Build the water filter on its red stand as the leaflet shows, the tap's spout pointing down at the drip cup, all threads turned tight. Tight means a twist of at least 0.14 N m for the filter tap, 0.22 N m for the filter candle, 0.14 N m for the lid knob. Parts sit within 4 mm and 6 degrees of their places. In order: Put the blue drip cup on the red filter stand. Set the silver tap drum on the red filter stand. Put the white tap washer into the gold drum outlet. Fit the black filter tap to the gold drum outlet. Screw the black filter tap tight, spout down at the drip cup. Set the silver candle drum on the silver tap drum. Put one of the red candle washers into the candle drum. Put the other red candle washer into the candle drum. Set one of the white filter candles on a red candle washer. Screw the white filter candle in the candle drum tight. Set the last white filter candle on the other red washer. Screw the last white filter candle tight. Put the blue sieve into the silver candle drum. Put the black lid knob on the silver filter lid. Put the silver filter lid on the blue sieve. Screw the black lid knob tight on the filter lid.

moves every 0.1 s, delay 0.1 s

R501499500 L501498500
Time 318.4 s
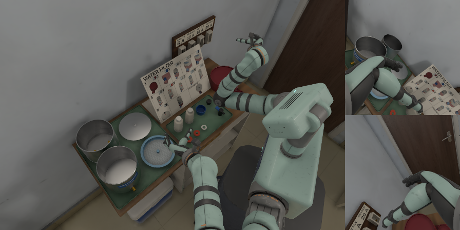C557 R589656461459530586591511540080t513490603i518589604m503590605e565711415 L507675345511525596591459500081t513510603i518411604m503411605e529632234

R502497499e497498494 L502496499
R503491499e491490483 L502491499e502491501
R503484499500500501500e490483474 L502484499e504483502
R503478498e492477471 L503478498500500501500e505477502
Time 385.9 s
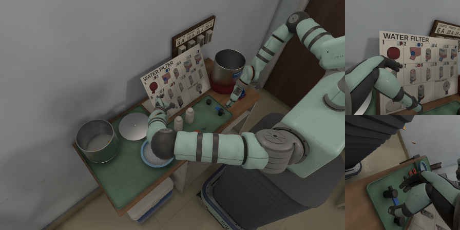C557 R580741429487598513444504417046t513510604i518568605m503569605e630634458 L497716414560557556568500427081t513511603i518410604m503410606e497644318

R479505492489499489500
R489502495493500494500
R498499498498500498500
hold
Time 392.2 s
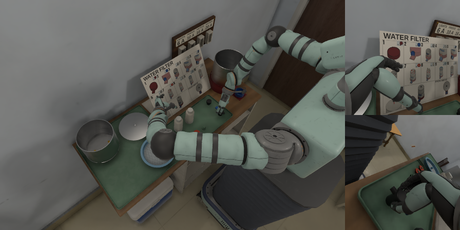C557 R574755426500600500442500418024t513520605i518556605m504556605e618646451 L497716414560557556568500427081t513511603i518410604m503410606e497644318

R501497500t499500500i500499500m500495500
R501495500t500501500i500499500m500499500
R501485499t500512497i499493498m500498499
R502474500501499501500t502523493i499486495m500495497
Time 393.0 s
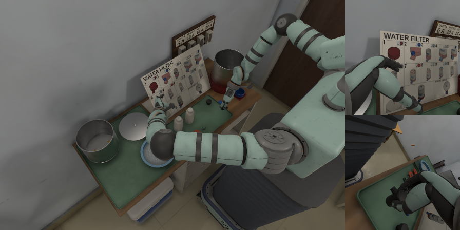C557 R578741427489599512443504418019t513523604i517554605m503554605e630635458 L497716414560557556568500427081t513511603i518410604m503410606e497644318

R519494505513499511500t502519494i500486495m501493497 L516497506501502505500
R518496504513500511500t501518495i500487496m500494498 L527496510501503508500
R514497503510500509500t501519494 L529495510501503508500e507551473
R510498502507500506500 L524494506501503507500e514561472
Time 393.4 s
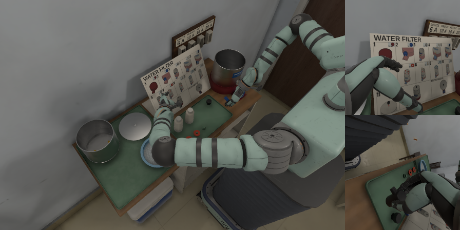C557 R585739430474592530442510419020t513522604i518554605m503554605e649641463 L507715418557562554565507424081t513511603i518410604m503410606e499657311

R507498501505500505500 L517493504502502506500e515549483
R506498500505500504500 L516494505502502506500e513533494
R507499501505500504500 L518495507502502506500e511524500
R511498503508499507500 L529493511502503509500e514527505
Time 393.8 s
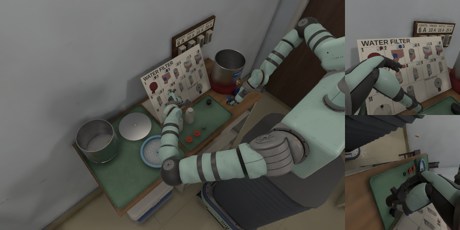C557 R587739431468587537441512420019t513522604i517555605m503554605e657645464 L514714420552567553561514422081t513511603i518410604m503410606e505674306

R516498504511499510500 L543492515502504513500e519534511
R519498505513500512500t502520493i500485495m501493497e538520495 L550491517503505516500
R519498506514500512500t502522493i500484495m501492497e538520492 L551490518503506516500
R518498506513500512500e538520489 L550490518503506516500
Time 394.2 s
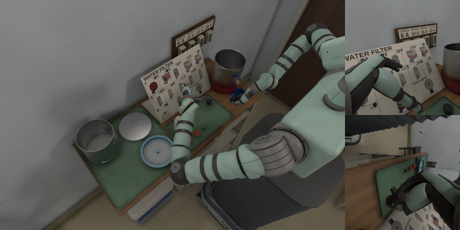C557 R594738434454572551440517422019t513522604i518554605m503554605e673654462 L533711428540575552550529419081t513511603i518410604m503410606e513688313

R517499507513500512500t502525491i499483494m500491497 L550491517503505516500
R517500509514500512500t503526490i498482493 L550492517502505516500
R517500510514500512500 L550491517502506516500
R517500512514500511500m501491496 L550491517503506516500
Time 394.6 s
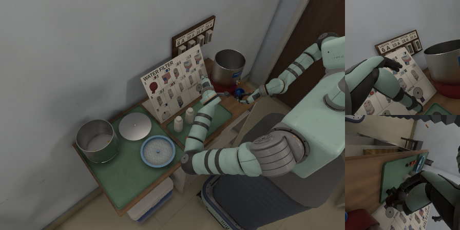C557 R601737439443551564436521426019t513522604i518554605m503554605e689661456 L555708436525582552534542416081t513511603i518410604m503410606e524696326

R517500513514499511500 L550492517503506516500e523505535
R517501515514499512500 L548496519502506516500e523501536
R517503517514500512500 L546500522502506515500e524497537
R517503519514500512500 L540504522502505513500e521493534
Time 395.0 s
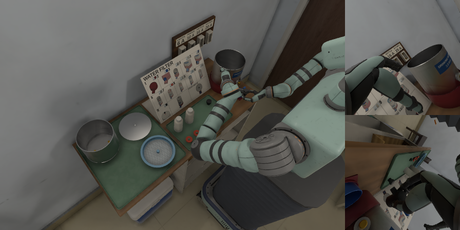C557 R609738447436527572432524431019t513522604i517554605m503554605e699665449 L576707446509584553515551416081t513511603i518410604m503410606e534697342

R516503521514499511500t502523492i500484494m500492497 L533507521502504511500e521493529
R514503519512499510500t502526490i499482493 L526508518501503509500e520495523
R512502516510500509500m501491496 L520507514501503507500e517496518
R507501510507500505500 L511504508e510498511
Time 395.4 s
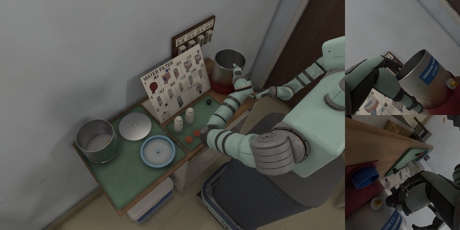C557 R615739456433503574429525434019t513522604i517554605m503554605e701669447 L588710455499584554503554416081t513511603i518410604m503410606e543694353

Rt502522493i500485495m501493497 L504501502
R500498499t502519495i501487496m500494498
Rt502519494
hold
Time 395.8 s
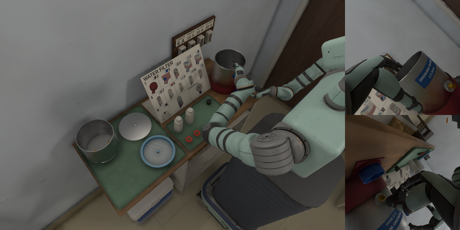C557 R616739457433500574429526435019t513522605i519554606m503554605e701669447 L589711456499584554502554416081t513511603i518410604m503410606e544694354

hold
L499498498
R499499498 L498498498
hold
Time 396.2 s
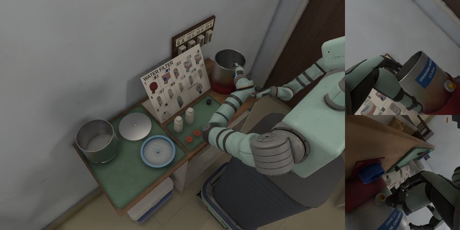C557 R616739457433500574429526435019t513522604i519554606m503554605e701669447 L589711456499584554502554416081t513511603i518410604m503410606e543694354

R499498498
hold
hold
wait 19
Rt503518494i498486495m501493497
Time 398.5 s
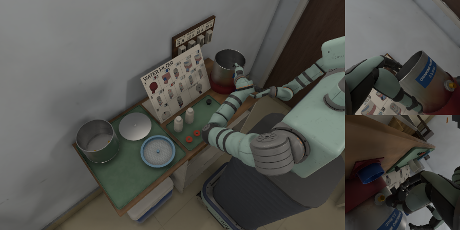C557 R615739457433500574429526435019t513522604i519554606m503554605e701669447 L588711456499584554502554416081t513511603i518410604m503410606e543694353

hold
hold
hold
hold
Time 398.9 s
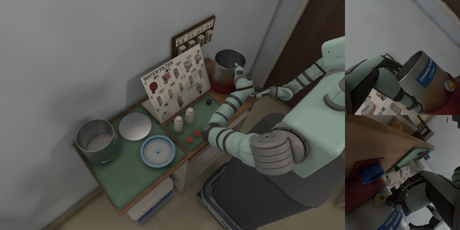C557 R615739457433500574429526435019t514522604i518554606m503554605e701669447 L589711456499584554502554416081t513511603i518410604m503410606e543694353

hold
hold
Rt500519494i499487495
hold
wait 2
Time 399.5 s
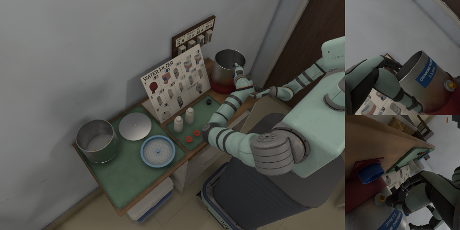C557 R615739457433500574429526435019t514522604i518554605m503554605e701669447 L589711456499584554502554416081t513511603i518410604m503410606e543694353

hold
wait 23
R498503501500500502500 L500503498
R495507503499499503500 L500508498500500501500
R494508504499499503500 L499510498
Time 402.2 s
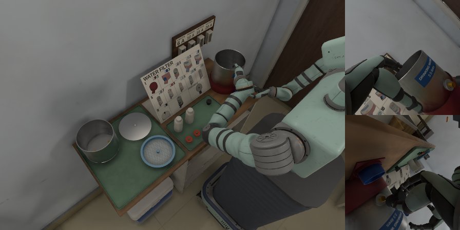C557 R614741458432499573429524434019t513522604i518554605m503554605e699672446 L589713455498584554502554416081t513511603i518410604m503410606e544695353

R494506505499500502500t500519494 L499509498
R494502505 L500507498
R495499505 L500504498
R495499504 L500502498501499500500
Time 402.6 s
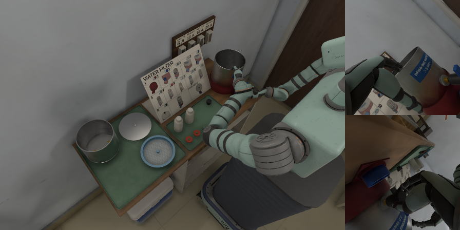C557 R612743461432499573428522434019t513522604i518554605m503554605e697674447 L588717455498584554502554416081t513511603i518410604m503410606e544696352

R495499503 L500502498
R497498501
R499498500498500502500
R500498499488500513500 Li500501500m500502500
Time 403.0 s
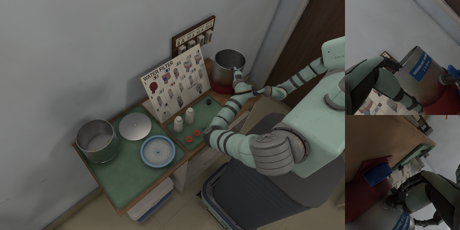C557 R611743462432499573428520434019t513522604i518554605m503554605e696674447 L588718455498583555503555417081t513511603i518410604m503408605e545697351

R500498499480500522500 Lm500503500
R500498499486499517500
R500499498495499506500
Rt502519494 Lm500503500
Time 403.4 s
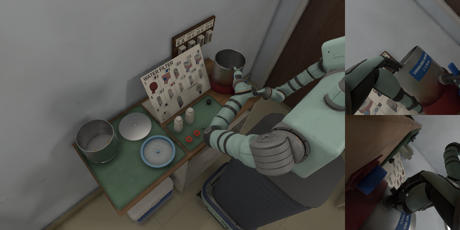C557 R611743462432499573427491432019t512522604i518554605m503554605e694680444 L588718455498583555503555417081t513511603i518411604m503409605e545697351

hold
R500498499t503517495i499489496m501494498 L500499498m500503500
Rt501508498i499495498m500497499 Lm500503501
Rt500499500i500501500m500501500
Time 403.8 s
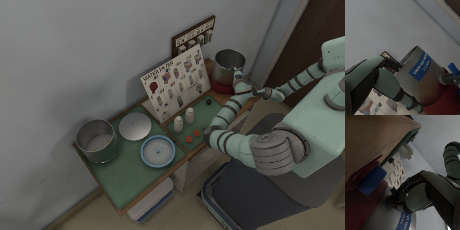C557 R611743462432499573427491432020t512521604i518554605m503554605e694680444 L588718455498583555503555417081t513511603i518411604m503410605e545697351

hold
Rt500499500i500501500m500502500
Rt500498500i500502500m500502500
Rt500496500i500504500m500504500 Lm500503501
Rt500491500i500510500m500509500
Rt501487500i500515500m500514500
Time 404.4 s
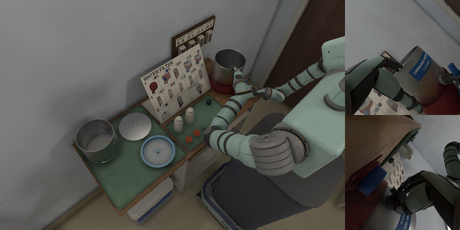C557 R611743462432499573427491432031t512516604i518560605m503560605e694680444 L588718455498583555503555417081t513511603i518411604m503411605e545697351

Rt501488500i500515500m500515500
hold
Lm500502501
hold
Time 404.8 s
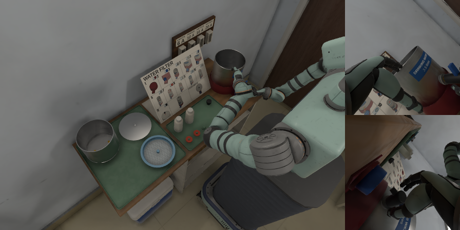C557 R611743462432499573427491432057t513505604i518574605m503574605e694680444 L588717455498583555503555417081t513511603i518411604m503411605e545697351

hold
hold
hold
hold
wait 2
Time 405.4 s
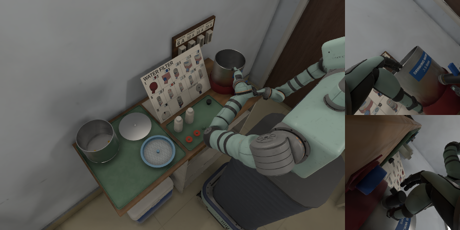C557 R611743462432499573427491432058t513504604i518575605m503575605e694680444 L588717455498583555503555417081t513511603i518411604m503410606e545697351

R501499499500501500500
R502499500500502499500
R505490502503501495500
R507479505508500490500 Lm500502500
